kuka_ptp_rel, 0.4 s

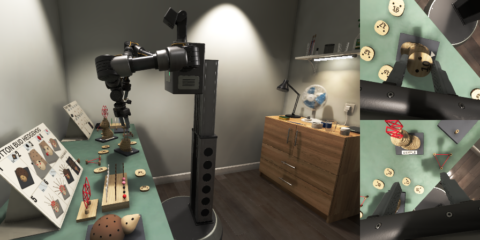R joints 115 34 -124 134 -71 -9 36, 443 -280 322, 22 -14 -97, -52 -86 0, 72. L joints 82 3 -105 96 -65 0 -138, 403 -25 180, -18 -17 -97, -64 76 -2, 43. Torso joints 875. Base. Camera 297 1176 480, -20 -96 -22, -98 20 2

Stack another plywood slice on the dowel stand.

R: PTP_REL {A1 0.03, A2 -0.24, A3 0.05, A4 0.04, A5 -0.04, A6 0.07, A7 0.27}
L: PTP_REL {A1 -5.56, A2 -1.04, A3 -3.93, A4 -6.70, A5 4.11, A6 -2.76, A7 -5.95}
L: GRIP(33.0)
